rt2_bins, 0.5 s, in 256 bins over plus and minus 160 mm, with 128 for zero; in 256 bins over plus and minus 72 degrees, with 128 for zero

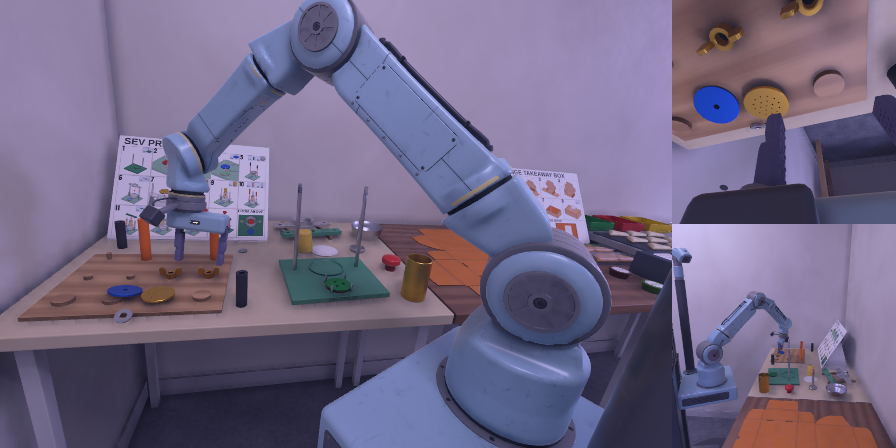R 568 270 86, -10 14 -99, -57 -82 -6, 66. Base. Camera -34 405 351, 72 -62 -30, -62 -77 10

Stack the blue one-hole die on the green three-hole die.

0 172 181 106 120 142 60 22 128 128 128
